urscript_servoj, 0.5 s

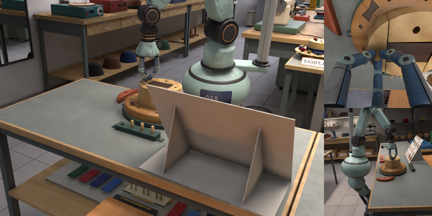R joints 50 13 126 8 35 -95, 234 -297 155, 1 -3 -100, 79 61 -1, 8, tips 0 -13 146, 10 5 146, -9 5 147. Torso joints 290. Base. Camera 1563 -50 591, -91 -12 -39, -14 99 2
servoj([0.8792, 0.2294, 2.2012, 0.1413, 0.6119, -1.6498])
rq_move(241)
set_thumb([0.000, -0.013, 0.146])
set_index([0.010, 0.005, 0.146])
set_middle([-0.009, 0.005, 0.147])
set_torso([0.290])
set_base([0.000, 0.000, 0.0000])

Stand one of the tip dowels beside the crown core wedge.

rq_move(224)
set_thumb([0.000, -0.019, 0.146])
set_index([0.016, 0.008, 0.147])
set_middle([-0.014, 0.008, 0.147])
set_base([0.000, 0.000, -0.0001])
